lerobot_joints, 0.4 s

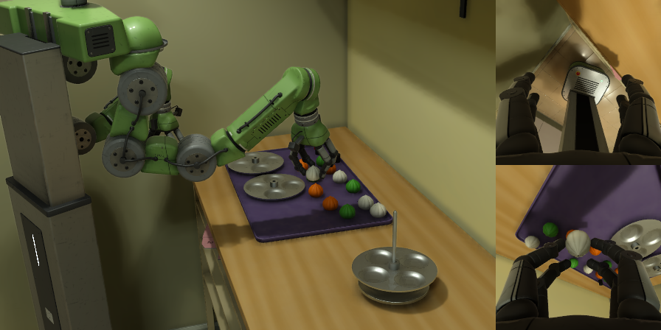R joints 32 -22 89 61 122 161 -25, 458 -371 988, 25 8 -96, -32 95 0, 35, tips 19 -25 146, 18 26 147, -18 21 145, -18 -20 145. L joints -1 -59 90 85 110 160 -142, 344 193 901, 0 0 -100, 31 -95 0, 126, tips 18 74 147, 18 -74 147, -18 -74 147, -18 74 147. Torso joints 673. Base. Camera -632 -1531 1663, 55 74 -38, 78 -62 -6
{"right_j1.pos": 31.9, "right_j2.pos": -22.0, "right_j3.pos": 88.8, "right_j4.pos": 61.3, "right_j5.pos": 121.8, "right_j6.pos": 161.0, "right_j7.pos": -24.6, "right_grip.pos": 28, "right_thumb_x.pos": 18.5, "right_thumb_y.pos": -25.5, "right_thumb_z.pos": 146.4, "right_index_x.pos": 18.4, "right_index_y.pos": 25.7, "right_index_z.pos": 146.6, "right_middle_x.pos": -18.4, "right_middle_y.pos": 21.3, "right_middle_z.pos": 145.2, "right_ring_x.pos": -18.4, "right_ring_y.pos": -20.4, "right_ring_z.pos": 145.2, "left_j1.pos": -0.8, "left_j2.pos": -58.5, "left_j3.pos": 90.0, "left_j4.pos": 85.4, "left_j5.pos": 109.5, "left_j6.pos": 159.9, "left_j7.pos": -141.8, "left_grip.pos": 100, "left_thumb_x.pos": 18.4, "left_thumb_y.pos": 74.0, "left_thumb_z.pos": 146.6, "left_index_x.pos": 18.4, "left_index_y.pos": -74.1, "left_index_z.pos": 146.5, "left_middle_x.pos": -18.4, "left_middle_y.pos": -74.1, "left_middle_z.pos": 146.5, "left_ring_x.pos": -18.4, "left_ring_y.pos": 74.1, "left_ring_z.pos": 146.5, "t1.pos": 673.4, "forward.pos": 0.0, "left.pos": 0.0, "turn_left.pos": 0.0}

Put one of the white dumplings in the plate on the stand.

{"right_j1.pos": 47.0, "right_j2.pos": -20.2, "right_j3.pos": 92.3, "right_j4.pos": 54.7, "right_j5.pos": 122.0, "right_j6.pos": 161.7, "right_j7.pos": -31.6, "right_grip.pos": 16, "right_thumb_x.pos": 18.5, "right_thumb_y.pos": -22.5, "right_thumb_z.pos": 145.6, "right_index_x.pos": 18.4, "right_index_y.pos": 20.5, "right_index_z.pos": 145.5, "right_middle_x.pos": -18.4, "right_middle_y.pos": 21.8, "right_middle_z.pos": 145.2, "right_ring_x.pos": -18.4, "right_ring_y.pos": -20.2, "right_ring_z.pos": 145.2, "left_j1.pos": -0.9, "left_j2.pos": -58.5, "left_j3.pos": 90.0, "left_j4.pos": 85.4, "left_j5.pos": 109.5, "left_j6.pos": 159.9, "left_j7.pos": -141.8, "left_grip.pos": 100, "left_thumb_x.pos": 18.4, "left_thumb_y.pos": 74.0, "left_thumb_z.pos": 146.6, "left_index_x.pos": 18.4, "left_index_y.pos": -74.1, "left_index_z.pos": 146.5, "left_middle_x.pos": -18.4, "left_middle_y.pos": -74.1, "left_middle_z.pos": 146.5, "left_ring_x.pos": -18.4, "left_ring_y.pos": 74.1, "left_ring_z.pos": 146.5, "t1.pos": 673.4, "forward.pos": 0.0, "left.pos": 0.0, "turn_left.pos": 0.0}
